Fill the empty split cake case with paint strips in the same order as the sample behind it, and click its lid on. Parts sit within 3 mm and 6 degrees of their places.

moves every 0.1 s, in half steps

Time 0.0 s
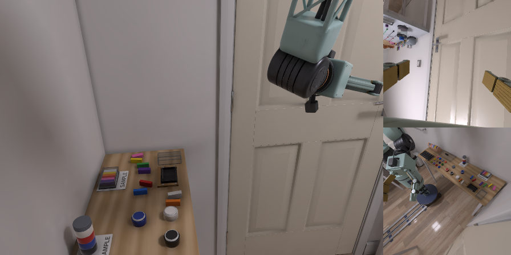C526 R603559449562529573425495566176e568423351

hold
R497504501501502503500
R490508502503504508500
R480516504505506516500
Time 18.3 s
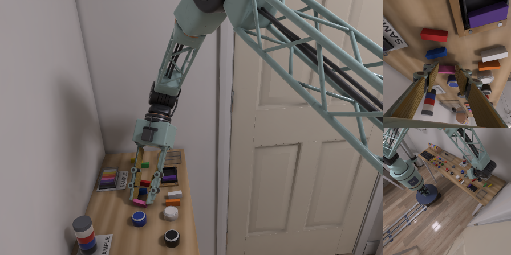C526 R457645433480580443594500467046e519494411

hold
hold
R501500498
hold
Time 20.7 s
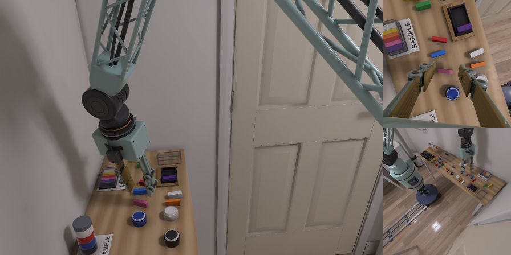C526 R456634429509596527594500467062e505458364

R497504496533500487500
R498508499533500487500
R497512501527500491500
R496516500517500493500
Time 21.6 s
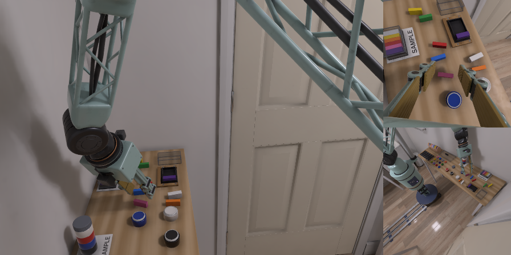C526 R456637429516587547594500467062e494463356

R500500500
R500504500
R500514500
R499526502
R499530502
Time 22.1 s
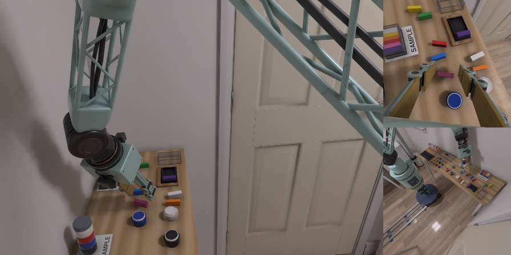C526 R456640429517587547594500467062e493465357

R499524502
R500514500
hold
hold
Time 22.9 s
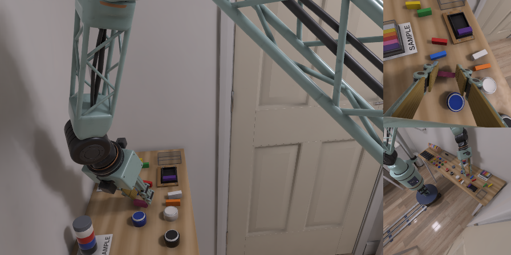C526 R456643429517587547594500467045e491467358

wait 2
R500500500500500500495
R500490500
R500474500
R509458513500494500500
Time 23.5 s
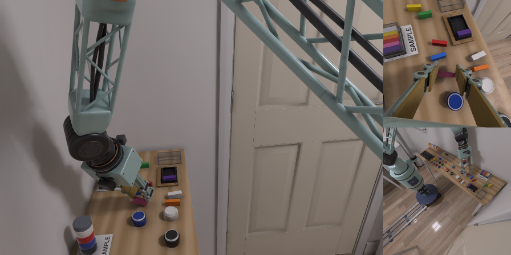C526 R456639429516587547595500468045e492466357

R521448535500486500500
R537456561499478502500
R546474579499472502500
R551492590500468500500
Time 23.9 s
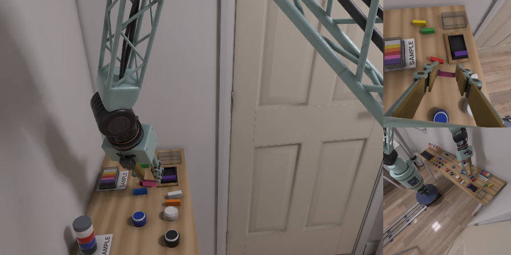C526 R464632443508587549599500485045e504458362

R553500591500468500500
R550506587502470501500
R549512582502474501500
R535516560502480501500
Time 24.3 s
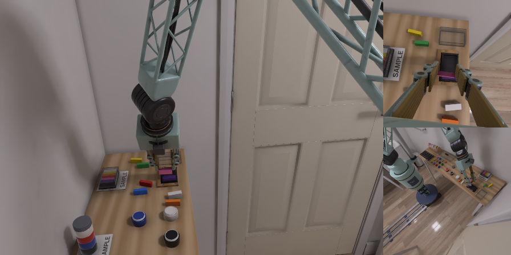C526 R475634461497587548600500506045e516458375

R518518531502488501500
R505514512503494499500
hold
hold
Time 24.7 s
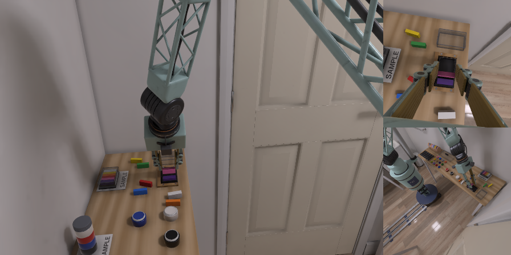C526 R476636464495587549599500510045e518459379

hold
R500504500
R500508500
R500512500
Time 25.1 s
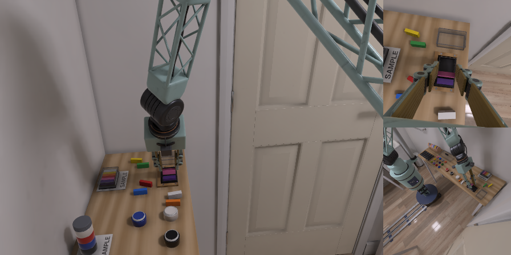C526 R476637464495587549599500510045e518460379

R499512497
R499510497
R500510500
R500512500
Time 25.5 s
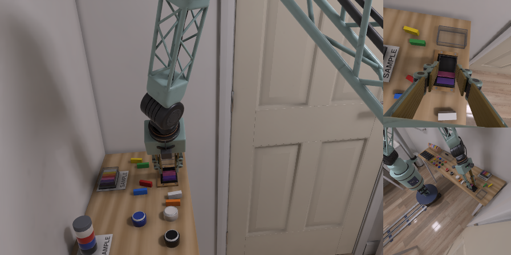C526 R476640464495587549599500510045e517462380

R501512498
R500510496
R499510497
R500508500
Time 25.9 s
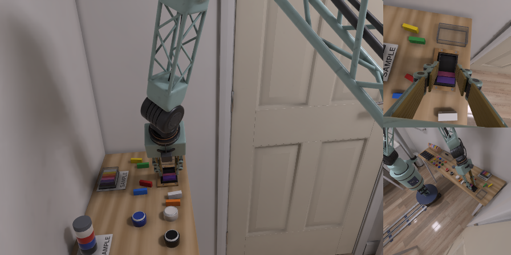C526 R476642463495587549599500510045e516463381

R500504500
hold
hold
R500500500500500500516
hold
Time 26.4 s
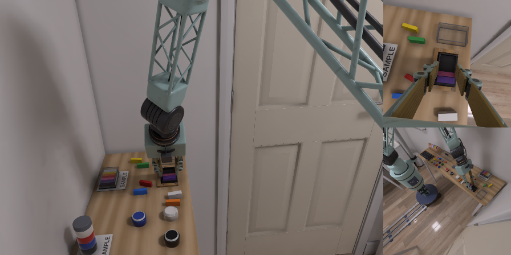C526 R476642463495587549599500510045e515463381

hold
hold
hold
hold
R500498500
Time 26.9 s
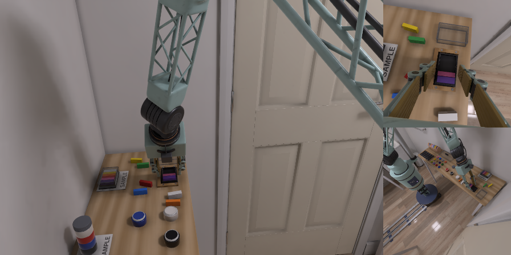C526 R476642463495587549599500510061e515463381

R500486500
R496472498500502500500
R487460494500506500500
R474460489502514501500
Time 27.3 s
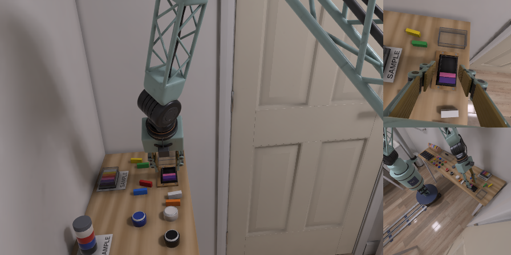C526 R474636462496587550600500507061e517460378

R461472485503524499500
R452490481501530498500
R444502477501532498500
R445502475503532499500
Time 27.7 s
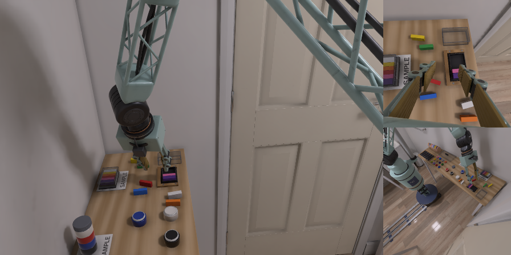C526 R464633458508586550599500485061e508462372

R449506477503530499500
R460514482500526500500
R474518489500514500500
R488516496502506501500
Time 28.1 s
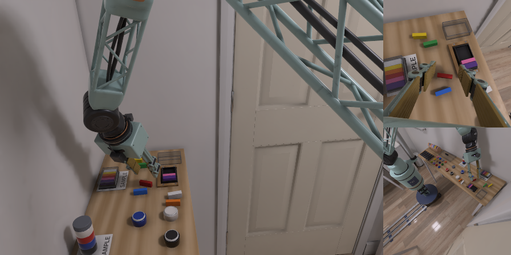C526 R456636454516586548595499470061e498468369

R496510500
hold
hold
R500512500
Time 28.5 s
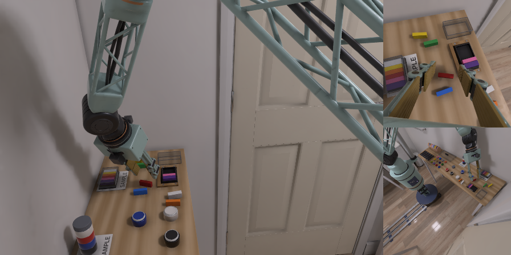C526 R456637455516586549595500469061e497469370

R500524500
R500532500
R500528500500498500500
R500516500
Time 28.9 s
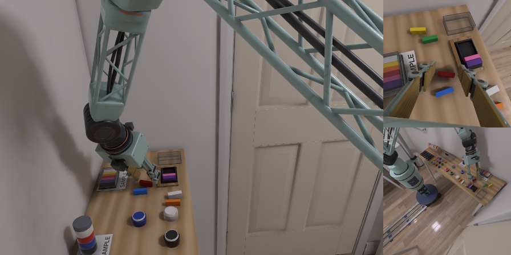C526 R456643454516586549595500470061e495473371

hold
hold
hold
R500500500500500500479
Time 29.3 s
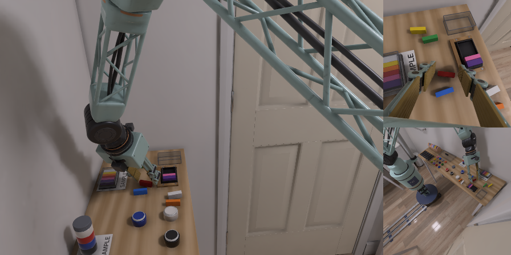C526 R456643455515586549595500470061e495473372

R500500500
hold
hold
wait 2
R500498500
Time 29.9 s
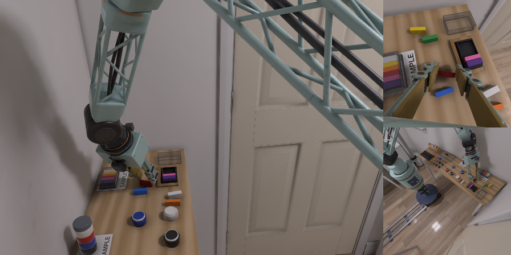C526 R456643455515586549595500470045e495473372

R500488500
R502474501
R509456504500496500500
R519450512498490499500
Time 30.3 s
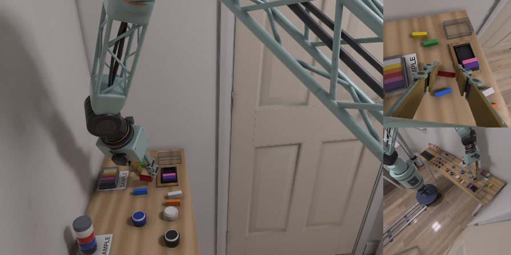C526 R457636455514586550596500472045e498469370

R534462521497482501500
R548480530500474500500
R556494535500468500500
R555500534500466500500
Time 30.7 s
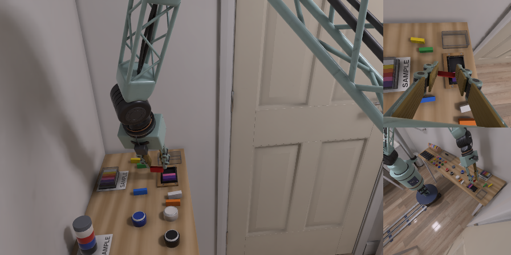C526 R467632462504586551600500493045e509462373

R551508532500470500500
R545512527500474500500
R530516515500482500500
R517518506
